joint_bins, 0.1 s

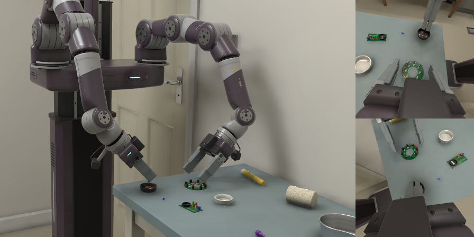R joints 0 43 71 43 77 42 -145, 478 -44 47, 16 66 -74, 97 -24 0, 4. L joints 8 80 3 72 -121 -55 29, 507 94 43, -5 -71 -70, -100 7 0, 79. Torso joints 802. Camera 1624 -692 493, -82 53 -21, 53 85 4

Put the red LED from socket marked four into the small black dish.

129 132 126 126 127 128 129 0 128 126 130 131 129 129 125 214 128
